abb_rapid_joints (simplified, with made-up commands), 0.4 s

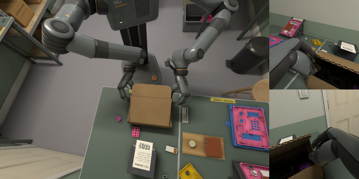R joints 102 41 -115 123 -150 102 13, 527 -119 890, 81 18 -56, 38 -89 26, 8, tips 19 38 122, 25 68 126, 6 58 124, -13 56 120. L joints 35 59 -41 116 -158 47 -74, 598 68 894, 39 -63 -67, -90 -39 -16, 7, tips 20 -34 123, 25 -64 126, 6 -52 124, -13 -56 120. Torso joints 580. Base. Camera 743 -70 1523, -38 -4 -92, 22 97 -13
T_ROB_R: MoveAbsJ [102.2,41.4,-115.3,123.0,-149.6,101.8,13.5], v10, fine, tool0;
T_ROB_R: g_MoveTo 8.2;
T_ROB_R: Set_thumb [19.2,38.4,122.4];
T_ROB_R: Set_index [25.4,68.2,126.0];
T_ROB_R: Set_middle [5.6,57.9,123.8];
T_ROB_R: Set_ring [-13.4,56.2,120.0];
T_ROB_L: MoveAbsJ [35.1,59.3,-40.8,116.0,-158.1,47.2,-73.6], v10, fine, tool0;
T_ROB_L: g_MoveTo 7.3;
T_ROB_L: Set_thumb [19.8,-34.1,123.5];
T_ROB_L: Set_index [25.0,-64.1,126.2];
T_ROB_L: Set_middle [5.6,-51.7,123.9];
T_ROB_L: Set_ring [-13.4,-55.9,120.0];
Set_torso [579.7];
Set_base [0.0,0.0,0.0];

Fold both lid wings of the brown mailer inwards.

T_ROB_R: MoveAbsJ [102.5,41.6,-115.4,123.1,-149.7,101.0,12.9], v10, fine, tool0;
T_ROB_R: g_MoveTo 32.1;
T_ROB_R: Set_thumb [17.7,23.7,123.1];
T_ROB_R: Set_index [26.5,75.1,125.0];
T_ROB_R: Set_middle [5.6,70.7,124.7];
T_ROB_R: Set_ring [-14.7,69.1,120.9];
T_ROB_L: MoveAbsJ [35.5,59.4,-41.3,115.7,-157.3,46.7,-74.4], v10, fine, tool0;
T_ROB_L: g_MoveTo 33.5;
T_ROB_L: Set_thumb [17.8,-21.4,123.2];
T_ROB_L: Set_index [26.2,-73.6,123.8];
T_ROB_L: Set_middle [5.6,-70.2,124.0];
T_ROB_L: Set_ring [-14.6,-68.5,121.0];
